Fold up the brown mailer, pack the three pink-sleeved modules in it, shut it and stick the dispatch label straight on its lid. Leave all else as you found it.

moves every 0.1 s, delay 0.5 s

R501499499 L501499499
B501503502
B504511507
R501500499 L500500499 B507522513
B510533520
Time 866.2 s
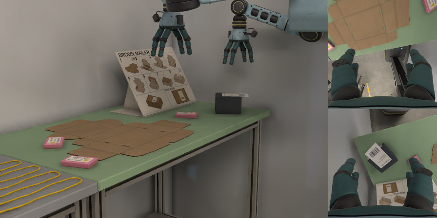C512 R576551730500600500426500433112t519434631i519566631m481566631r481434631e644515700 L504534635500600500575500567111t519566631i519434631m481434631r481566631e511489559

B513543526
B515550531
B516556534
B517559535
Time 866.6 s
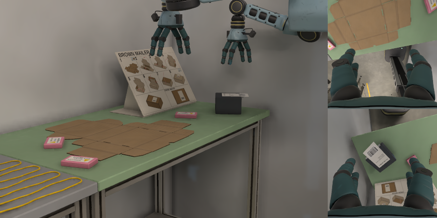C512 R570551728499600500427499431112t519434631i519566631m481566631r481434631e637515698 L501533632500600500573501568111t519566631i519434631m481434631r481566631e507489555

B518559536
B517557535
B516554533
R502499500 B514548529
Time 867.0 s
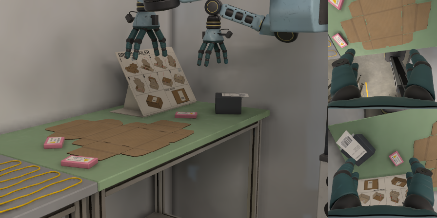C512 R538551712500600500434500425112t519434631i519566631m481566631r481434631e609515689 L477534610500600500567500574111t519566631i519434631m481434631r481566631e492489535

B512540524
B509530518
B506519512
hold
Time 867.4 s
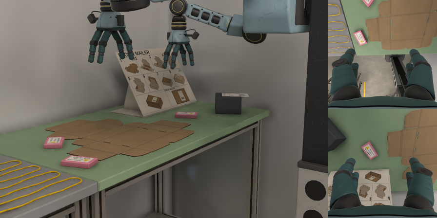C512 R504551690500600500441500419112t519434631i519566631m481566631r481434631e577515674 L454534582501600500559500581111t519566631i519434631m481434631r481566631e476489509

hold
hold
hold
hold
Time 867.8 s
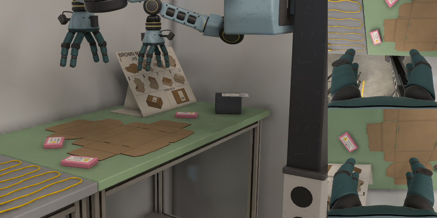C512 R486550675500600501446501416112t519434631i519566631m481566631r481434631e560515665 L442534565501600500554499584111t519566631i519434631m481434631r481566631e469489495

hold
L500500498
hold
hold
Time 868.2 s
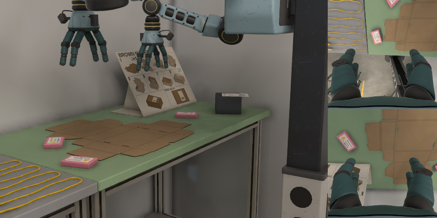C512 R487551677500600500446500416112t519434631i519566631m481566631r481434631e560515665 L443534567500600500554500584111t519566631i519434631m481434631r481566631e469489494

hold
Lt500505498i500495498m500495498r500505498
Lt500514493i500486493m500486493r500514493
Lt500523486i500477486m500477486r500523486
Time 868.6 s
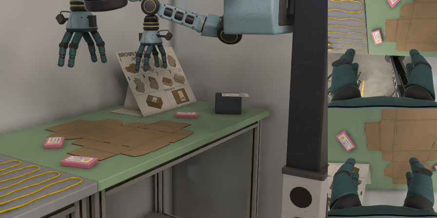C512 R486550676500600500446500416112t519434631i519566631m481566631r481434631e560515665 L442534565500600500554500584111t519566631i519434631m481434631r481566631e469489494

Lt500523484i500476484m500476484r500524484
Li500483487m500483487r500517487
hold
hold
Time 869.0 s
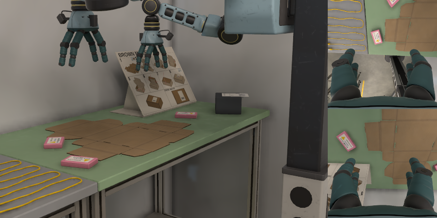C512 R486551676500600500446500416112t519434631i519566631m481566631r481434631e560515665 L442534566500600500554500584111t519571629i519430629m481430629r481570629e469489494

hold
hold
Rt500495498i500505498m500505498r500495498
Rt500485493i500515493m500515493r500485493
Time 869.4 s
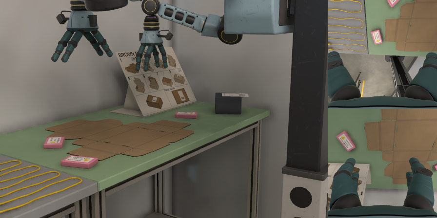C512 R486550676500600500446500416112t519434631i519566631m481566631r481434631e560515665 L442534566500600500554500584111t519594613i519406613m481406613r481594613e469489494

Rt500477486i500523486m500523486r500477486
Rt500477484i500524484m500524484r500476484
Rt500485488i500517487m500517487r500483487
hold
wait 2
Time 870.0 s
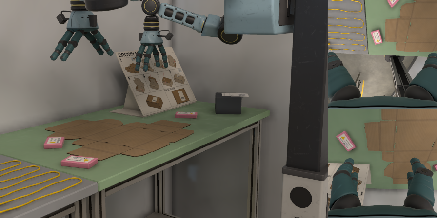C512 R486551676500600500446500416112t519425627i519574628m481574628r481426628e560515665 L442534566500600500554500584111t519594613i519406613m481406613r481594613e469489494

B501500500
B506498502
B515494503
B520492504
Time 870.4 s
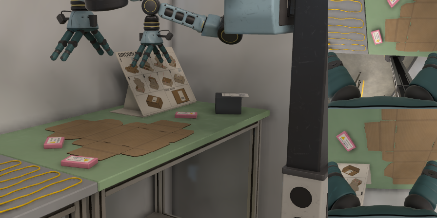C512 R486551676500600500446500416112t519406613i519594614m481594614r481406614e560515665 L442534566500600500554500584111t519594613i519406613m481406613r481594613e469489494

B516494503
hold
hold
hold
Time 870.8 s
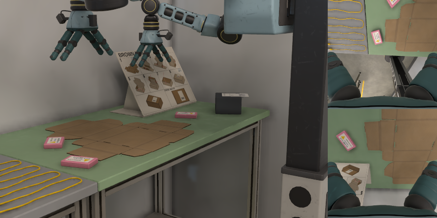C512 R484550677500600501447500415112t519406613i519594613m481594613r481406613e557515667 L441534566500600500554500584111t519594613i519406613m481406613r481594613e467489496

hold
hold
hold
hold
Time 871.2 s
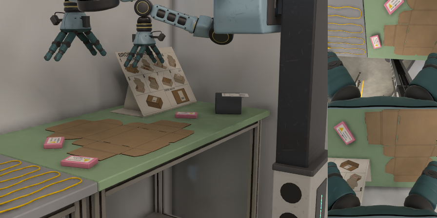C512 R480551682500600500447500415112t519406613i519594613m481594613r481406613e555515671 L437535572501600500554500584111t519594613i519406613m481406613r481594613e465489499

hold
hold
hold
hold
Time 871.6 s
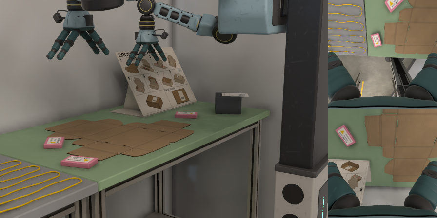C512 R481550680500600500447500415112t519406613i519594613m481594613r481406613e554515670 L438534570500600500553500585111t519594613i519406613m481406613r481594613e465489499

hold
hold
L503501504501499498500
L509504508504496495500
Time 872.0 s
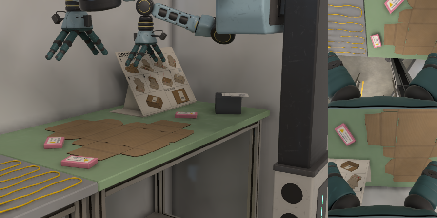C512 R481550681500600500447500415112t519406613i519594613m481594613r481406613e555515670 L438534570500600500553500584111t519594613i519406613m481406613r481594613e465489499

L515507514507492490500
L521510522510488485500e499505505
L526511530513483479500e498506508
L530510538515477473500e498507509
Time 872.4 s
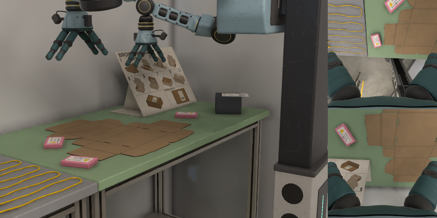C512 R480551681500600500447500415112t519406613i519594613m481594613r481406613e554515670 L438534571501600500553499585111t519594613i519406613m481406613r481594613e465489499

L532506545516471466500e499511509
L532500551516464460500e500513509
L527493556515458453500e501516510
L517487560513452446500e501516511
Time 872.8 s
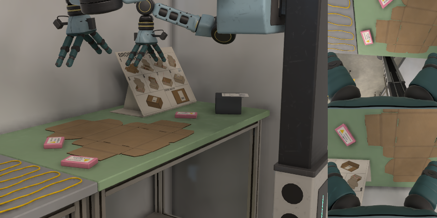C512 R481550681500600500447500415112t519406613i519594613m481594613r481406613e554515670 L445537578516598512540482590111t519594613i519406613m481406613r481594613e465491501

L501483561510446439500e502518512
L480482559507442432500e503520513
L458488553503438425500e504522513
L436500543500436418500e506523513
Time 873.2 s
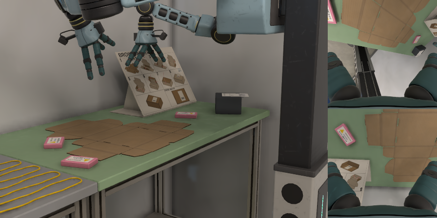C512 R480550681500600500447500415112t519406613i519594613m481594613r481406613e554515670 L456538596546578542489459590111t519594613i519405613m481405613r481595613e464495504

L418519528499435414500e507524513
L413530516501437430500e506518511
L432524510499449473500e501506506
L461509509490465516500e496492501
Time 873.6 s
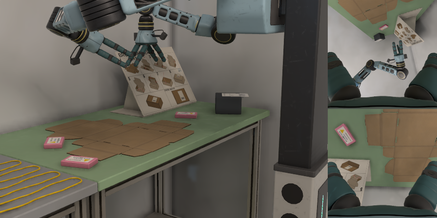C512 R481551681500600500447500415112t519406613i519594613m481594613r481406613e554515670 L448531620543527586410505544111t519594613i519405613m481405613r481595613e465501508

L482500507478479541500e493484498
L481506496466483543500e492481500
L469520480457481533500e492481504
L463535461450479521500e492481507
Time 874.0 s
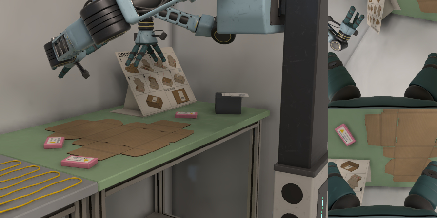C512 R480551681500600500447500415112t519406613i519594613m481594613r481406613e554515670 L420538627490512599424564485111t519594613i519405613m481405613r481595613e466506512

L468539451448480509500e491481513
L480529458454478496500
L493510480468469483500e490480542
L505490500482460478500e491478556
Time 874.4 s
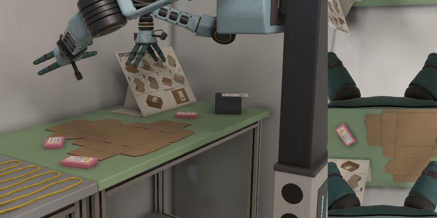C512 R481550681500600500447500415112t519406613i519594613m481594613r481406613e554515670 L412541626462533586413517454111t519594613i519405613m481405613r481595613e464501511

L511480505486456481500e495477561
L511483489480464486500
L509493466471477488500
L508501450466488486500
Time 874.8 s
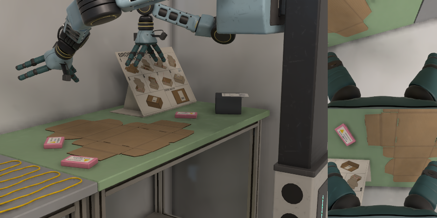C512 R480550681500600500447500415112t519406613i519594613m481594613r481406613e554515670 L403553611444570545428486432111t519594613i519405613m481405613r481595613e461495517

L509503447467495483500e503499519
L511502453471498482500e504503515
L513500463477499484500
L512499474482499487500
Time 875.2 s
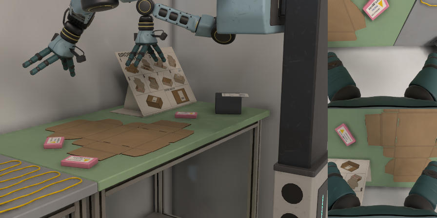C512 R481551682500600500447500415112t519406613i519594613m481594613r481406613e554515670 L406549605450587498461475412111t519594613i519405613m481405613r481595613e460488534

L509498483488499491500
L506498490493500494500
hold
hold
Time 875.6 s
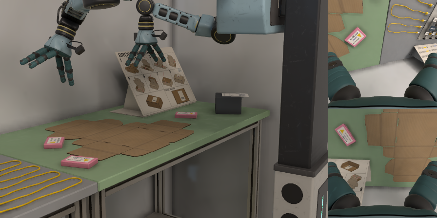C512 R480550681500600500447500415112t519406613i519594613m481594613r481406613e554515670 L410550590467590470456457421111t519594613i519405613m481405613r481595613e460488538

hold
hold
hold
hold
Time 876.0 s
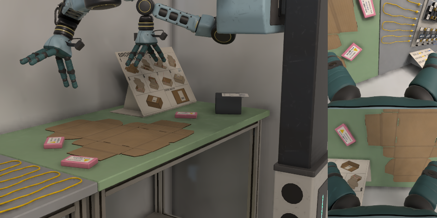C512 R481551681500600500447500415112t519406613i519594613m481594613r481406613e555515670 L412550585475588460452453426111t519594613i519405613m481405613r481595613e461488539

hold
L502498499
hold
hold
L502499499
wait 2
